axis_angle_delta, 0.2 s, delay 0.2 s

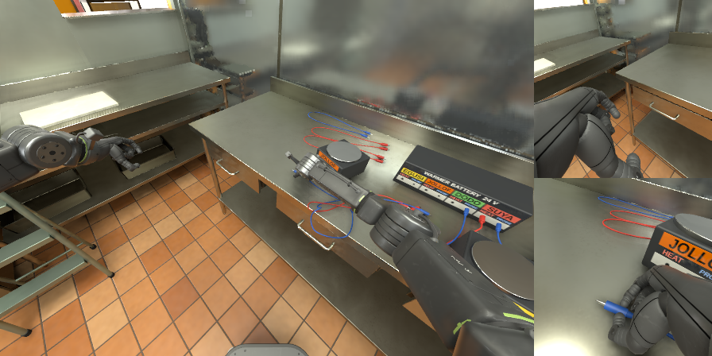R 714 -130 3, 29 36 -89, 71 -70 -5, 2, tips 15 28 91, 15 49 92, 6 37 63, -8 34 55, -18 33 50. L 562 363 208, 20 -51 -84, -94 -34 -2, 34, tips 13 -7 93, 13 -71 94, 5 -37 62, -8 -34 55, -18 -33 50. Base. Head 0 45. Camera 136 2 561, 71 0 -71, 0 -100 0

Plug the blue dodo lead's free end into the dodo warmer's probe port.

right position: -0.1 0.0 3.8; rotation: 0.77 -0.11 0.63 0.1; gripper: 0.0; thumb: 0.0 0.3 -0.2; index: 0.0 -0.3 -0.2; middle: 0.0 0.0 -0.5; ring: 0.0 0.0 -0.3; little: 0.1 0.0 -0.3
left position: 0.0 0.0 0.0; rotation: 0.94 -0.34 0.10 0.1; gripper: 3.4; thumb: 0.1 0.0 0.0; middle: 0.0 0.0 0.0; ring: 0.0 0.0 -0.1; little: 0.0 0.0 0.0
base: 0.0 0.0 0.0
head: -0.1 0.0
